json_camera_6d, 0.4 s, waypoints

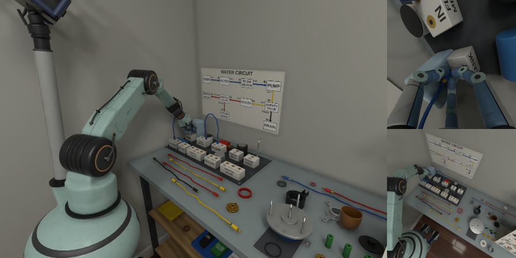R -12 9 1354, 44 59 67, -89 20 41, 11, tips 0 -14 147, 8 4 147, -14 9 147. Base. Camera 590, -5 -93 -38
{"arm": {"position": [-0.012, 0.009, 1.354], "rotation": [-0.108, 0.780, -0.617, -0.891, 0.199, 0.408], "gripper": 0.011, "thumb": [0.000, -0.014, 0.147], "index": [0.008, 0.004, 0.147], "middle": [-0.014, 0.009, 0.147]}, "base": [0.000, 0.000, 0.000]}

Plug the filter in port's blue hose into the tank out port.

{"arm": {"position": [-0.011, 0.010, 1.355], "rotation": [-0.104, 0.774, -0.625, -0.894, 0.203, 0.400], "gripper": 0.000, "thumb": [0.000, -0.006, 0.144], "index": [0.000, 0.000, 0.143], "middle": [-0.006, 0.004, 0.143]}, "base": [0.000, 0.000, 0.000]}
